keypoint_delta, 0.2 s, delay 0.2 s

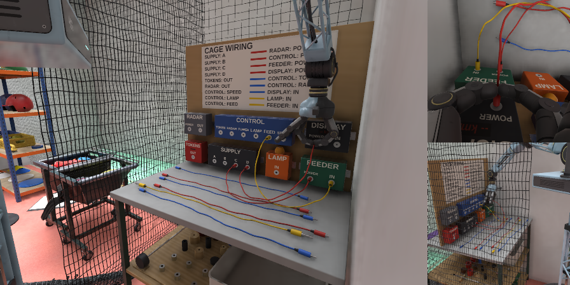R 370 193 818, 3 100 4, -87 1 49, 0, tips 0 -13 159, 30 126 155, 0 8 161, -30 123 158. Base. Camera 390, 0 22 98, 100 0 0

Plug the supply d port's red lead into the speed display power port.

R503497510502500501502501500t500507496i500500500m500490494r500503497 B500500500
